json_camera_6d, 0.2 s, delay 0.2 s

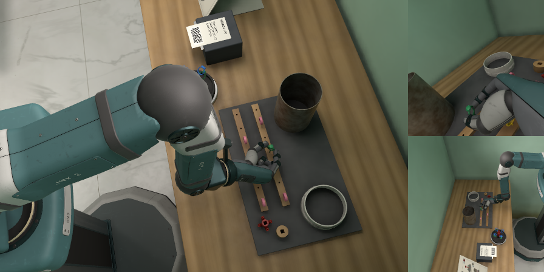R 167 35 927, 47 -57 67, 78 62 -2, 8, tips 16 30 124, 16 62 125, 7 45 65. Base. Camera 945, -8 -36 -93
{"arm": {"position": [0.167, 0.035, 0.927], "rotation": [0.402, -0.536, -0.742, 0.784, 0.620, -0.023], "gripper": 0.008, "thumb": [0.016, 0.030, 0.124], "index": [0.016, 0.062, 0.125], "middle": [0.007, 0.045, 0.065]}, "base": [0.000, 0.000, 0.000]}

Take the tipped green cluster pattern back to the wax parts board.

{"arm": {"position": [0.168, 0.037, 0.932], "rotation": [0.404, -0.526, -0.748, 0.779, 0.626, -0.019], "gripper": 0.000, "thumb": [0.016, 0.037, 0.122], "index": [0.016, 0.056, 0.123], "middle": [0.007, 0.045, 0.065]}, "base": [0.000, 0.000, 0.001]}
